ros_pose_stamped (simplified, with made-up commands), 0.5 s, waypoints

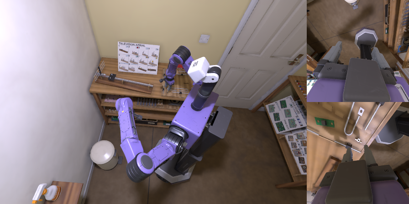R 368 -335 89, 0 0 -100, -92 40 0, 38. L 380 251 323, 0 0 -100, 0 -100 0, 94. Base. Camera 53 570 1233, 25 -50 -83, -85 -52 6
right_pose: {position: {x: 0.3682, y: -0.3351, z: 0.0892}, orientation: {x: 0.547, y: -0.837, z: 0.000, w: 0.001}}
right_gripper: {position: 0.0383}
left_pose: {position: {x: 0.3802, y: 0.2515, z: 0.3225}, orientation: {x: 1.000, y: 0.000, z: -0.002, w: 0.001}}
left_gripper: {position: 0.0940}
base: {forward: 0.0000, left: 0.0000, turn_left: 0.000}

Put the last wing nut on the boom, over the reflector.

right_pose: {position: {x: 0.3606, y: -0.3390, z: 0.0609}, orientation: {x: 0.222, y: -0.975, z: -0.001, w: 0.001}}
right_gripper: {position: 0.0423}
left_pose: {position: {x: 0.3799, y: 0.2502, z: 0.3222}, orientation: {x: 1.000, y: 0.000, z: 0.000, w: 0.000}}
base: {forward: 0.0000, left: 0.0000, turn_left: 0.001}
